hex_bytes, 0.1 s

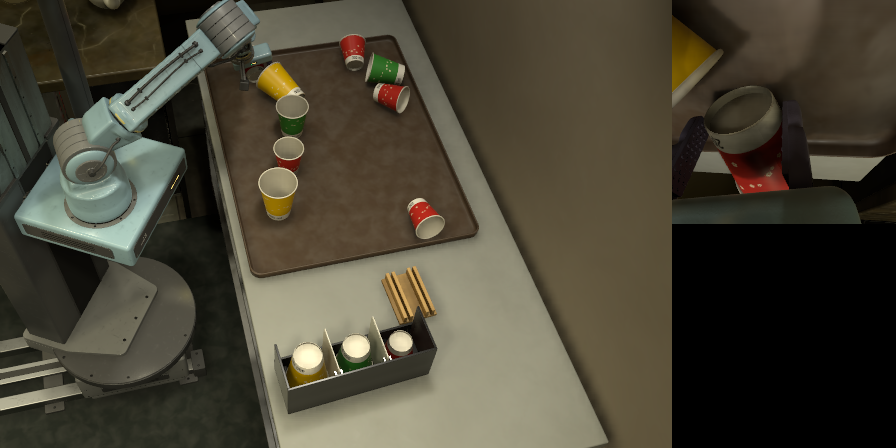R -169 1483 1536, 6 98 21, -94 13 -33, 64. Base. Camera 2335, 4 82 58, 100 -5 0

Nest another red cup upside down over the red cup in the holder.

8077FE80380080080036B800800800
